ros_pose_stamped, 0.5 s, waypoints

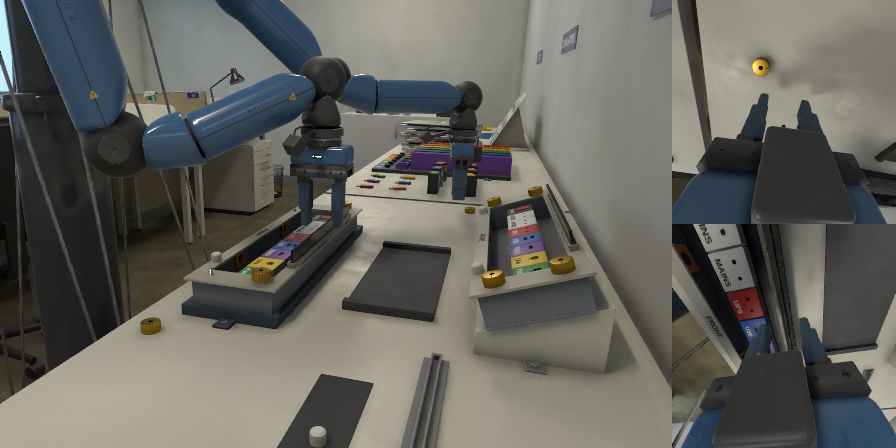R 409 -9 892, 0 0 -100, 100 0 0, 44. L 608 447 858, 0 0 -100, 11 -99 0, 44. Base. Camera 664 -804 1118, -27 92 -27, 96 28 2
right_pose: {position: {x: 0.4089, y: -0.0092, z: 0.8919}, orientation: {x: 0.705, y: 0.709, z: 0.001, w: 0.002}}
right_gripper: {position: 0.0436}
left_pose: {position: {x: 0.6077, y: 0.4468, z: 0.8580}, orientation: {x: 0.999, y: 0.054, z: 0.001, w: 0.002}}
left_gripper: {position: 0.0435}
base: {forward: 0.0000, left: 0.0000, turn_left: 0.000}

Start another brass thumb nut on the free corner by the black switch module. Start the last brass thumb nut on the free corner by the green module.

right_pose: {position: {x: 0.3588, y: -0.1893, z: 0.8944}, orientation: {x: 0.600, y: 0.800, z: 0.009, w: 0.012}}
left_pose: {position: {x: 0.6076, y: 0.4465, z: 0.8583}, orientation: {x: 0.999, y: 0.054, z: 0.001, w: 0.002}}
base: {forward: 0.0000, left: 0.0001, turn_left: 0.000}
